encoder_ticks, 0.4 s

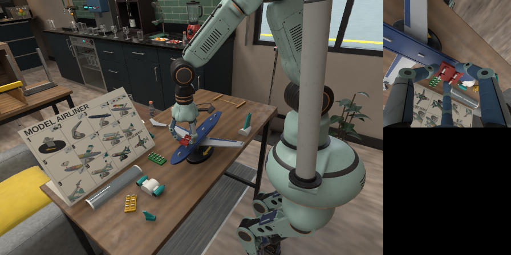R joints -40 12 119 -8 43 -50, 298 261 151, 0 1 -100, -10 100 1, 38, tips 0 -26 146, 24 13 146, -24 13 146. Torso joints 261. Base. Camera -136 785 631, 52 -66 -54, -81 -59 -5
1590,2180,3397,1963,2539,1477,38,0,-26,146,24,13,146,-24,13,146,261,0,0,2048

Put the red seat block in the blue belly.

1612,2199,3412,1953,2504,1459,23,0,-21,144,13,9,143,-13,9,142,261,0,0,2048
